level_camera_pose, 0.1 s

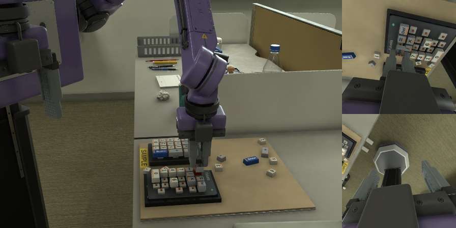R -205 196 421, 0 100 0, -57 0 -82, 94. L 58 395 647, -1 99 12, -100 1 -10, 16. Base. Camera 466, 0 40 91, 100 1 0
R449549355500600500443500418094 L515599412499599512400501490016 B500500500

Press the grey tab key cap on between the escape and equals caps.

L514601412499599512400501490015
